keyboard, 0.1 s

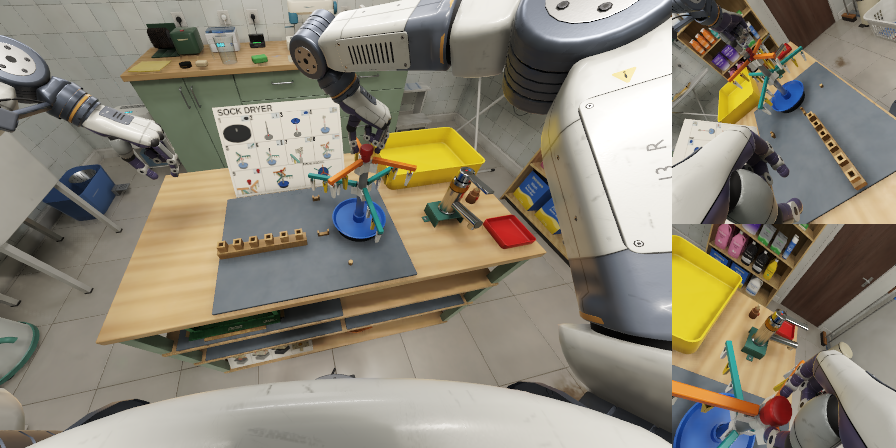R 73 299 470, 0 100 0, 100 0 -2, 22, tips 15 21 124, 15 72 125, 6 44 66, -10 41 58, -22 41 53. L -381 314 397, 0 100 0, -98 0 -20, 14, tips 15 -26 124, 15 -67 125, 6 -43 74, -10 -41 66, -21 -39 60. Camera 596, 0 78 63, 100 0 0

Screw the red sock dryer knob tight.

R> w1 q4 middle 0 0 2 little 0 -1 1 L> x1
